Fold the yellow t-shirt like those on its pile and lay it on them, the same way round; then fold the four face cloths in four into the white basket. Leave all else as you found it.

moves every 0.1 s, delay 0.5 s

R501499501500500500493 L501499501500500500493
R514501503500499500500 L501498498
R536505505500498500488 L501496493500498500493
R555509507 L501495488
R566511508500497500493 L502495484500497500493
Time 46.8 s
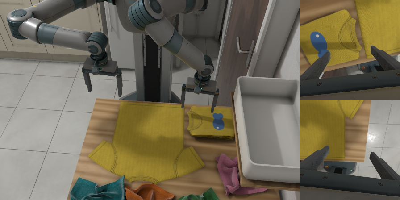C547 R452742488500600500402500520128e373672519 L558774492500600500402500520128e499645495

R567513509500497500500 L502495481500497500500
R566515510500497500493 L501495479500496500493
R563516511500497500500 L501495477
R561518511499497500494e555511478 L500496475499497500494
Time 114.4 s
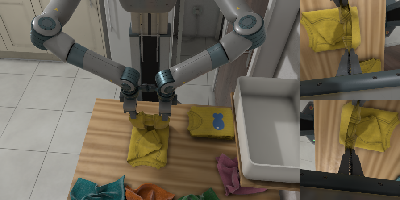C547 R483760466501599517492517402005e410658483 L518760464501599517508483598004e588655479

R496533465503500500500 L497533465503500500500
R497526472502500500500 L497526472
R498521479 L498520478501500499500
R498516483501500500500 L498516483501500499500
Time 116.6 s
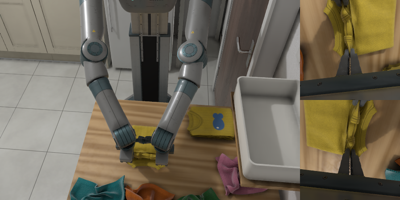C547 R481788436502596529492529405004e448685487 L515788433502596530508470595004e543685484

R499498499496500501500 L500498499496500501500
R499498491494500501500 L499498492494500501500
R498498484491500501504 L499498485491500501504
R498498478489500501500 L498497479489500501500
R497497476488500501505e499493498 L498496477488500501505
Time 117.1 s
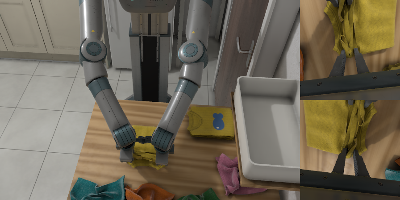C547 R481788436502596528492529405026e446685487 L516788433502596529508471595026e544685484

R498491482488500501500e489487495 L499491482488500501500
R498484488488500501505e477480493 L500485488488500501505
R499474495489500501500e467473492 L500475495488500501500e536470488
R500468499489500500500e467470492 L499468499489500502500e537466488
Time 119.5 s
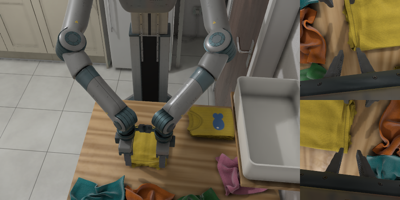C547 R480778425500600500492500400040e429670482 L515778423500600500508500600040e566669478

R518505506 L514437498501488500500e517465500
R520508506 L512436497501487500500e513465500
R524512506 L510436496501485500500e509466501
R525515506 L509436495500485499500e506465502
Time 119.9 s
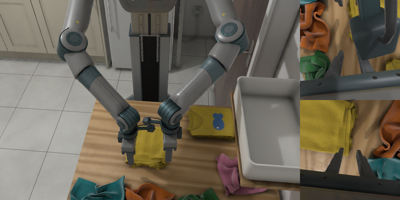C547 R483778427500600500492500400040e430671482 L521761421500600500498500600040e574659476

R522517505 L507438495500485499500e502466502
R518517504 L505439495500485500500
R511517503 L504441496500485500500
R505515502 L503444497501484500500
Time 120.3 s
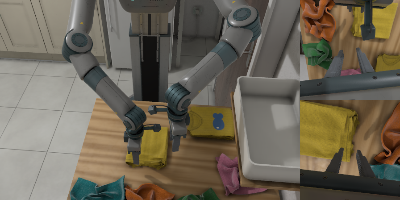C547 R489780428500600500492500400040e435672482 L526741420500600500485500599040e582645477

R501513502 L503447498501484500500
R499512502 L502449498500484500500e494475502
R499511501 L502450498500485499500e493475503
R499510502 L501455499500486499500e492477503
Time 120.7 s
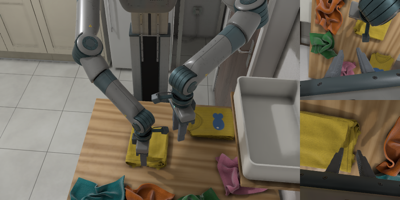C547 R496786429500600500492500400040e443677483 L528722418500600500468500595040e585633478

R499507502 L500468500500490500500
L499482501500494500500
hold
R499505501499500500503
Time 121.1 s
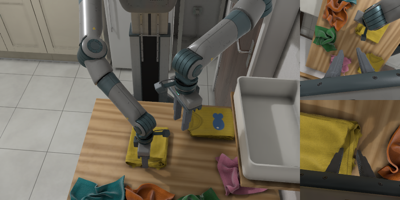C547 R497791429500600500492500400040e447681485 L529705417499600500452500588040e586624479

hold
hold
R499504503 L500499501
hold
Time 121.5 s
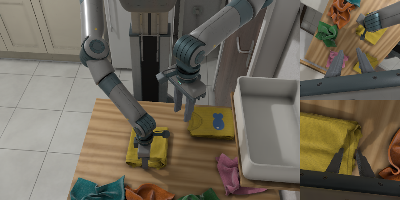C547 R497792429500600500492500400040e449683486 L530695417500600500442500582040e586617480

hold
hold
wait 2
L499499501
L499500501
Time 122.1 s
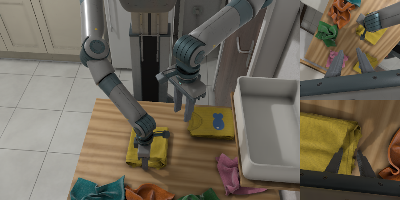C547 R497792429500600500492500400043e449683486 L530695416500600500442500581040e585617480

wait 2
R499505501503500500500
R499505503506500500492
R500505506506500499500
R500504509504500499485
R500503509502500499500 L499499500
R499503509502500500490
R499503510502500500490
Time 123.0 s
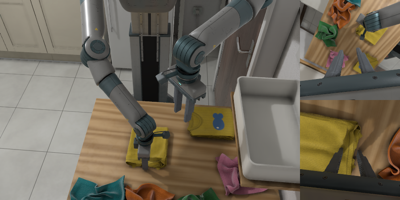C547 R497792429500600502492502400043e449683486 L530695416500600500442500581040e585617480

R499503508501500500495
R500503509501500500500
R500503509501500500494
R499503509502500500500
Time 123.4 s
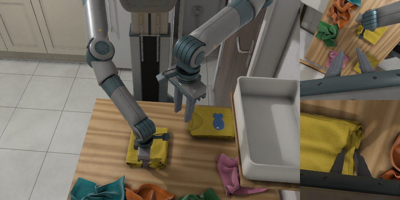C547 R497793431501600508492508401019e453685487 L530695416500600500442500581040e585617480

R499503508502500500500
R499503507502500500500
R499503506502500500500
hold
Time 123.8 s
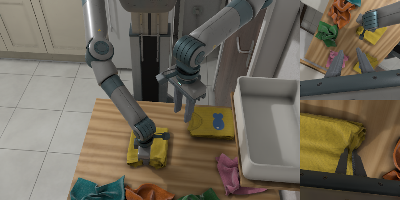C547 R497792432501600510492510401007e453685487 L530695416500600500442500581040e585618480

hold
hold
hold
R499497505
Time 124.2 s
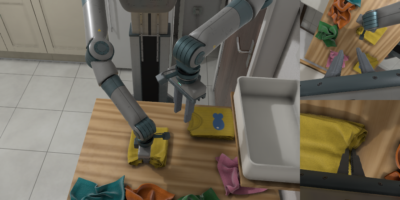C547 R497792433501599512492512401007e453685487 L530695416500600500442500581040e585617480

R499490505499500500500
R499482506498500500500
R499475507e476478490 L499499502
R500469511497500500500e472472488
R500464515496500500500e469468488
